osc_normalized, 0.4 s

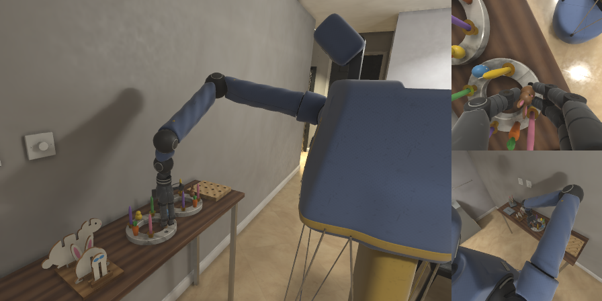R 711 139 83, 8 -9 -99, -75 65 -11, 19, tips 0 -22 177, 15 20 178, -15 19 178. Base. Camera 139 944 659, 34 -90 -26, -93 -36 3

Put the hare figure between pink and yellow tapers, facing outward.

[-0.010, 0.009, -0.099, -0.046, -0.034, 0.031, 0.94, 0.000, 0.000, 0.000, 0.000, 0.000, 0.000, 0.000, 0.000, 0.000, 0.000, 0.000, 0.000]
